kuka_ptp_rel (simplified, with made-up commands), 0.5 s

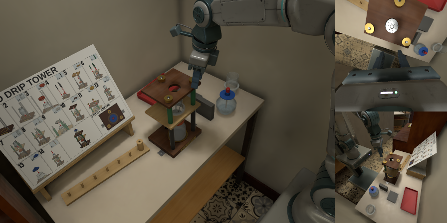R joints -10 9 -17 102 8 62 143, 523 -23 322, 13 7 -99, 45 -89 0, 38. Torso joints 434. Camera 88 473 844, 54 -46 -70, -69 -72 -7

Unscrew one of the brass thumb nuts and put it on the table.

PTP_REL {A1 -6.59, A2 9.63, A3 1.83, A4 -12.36, A5 -2.34, A6 8.76, A7 18.36}
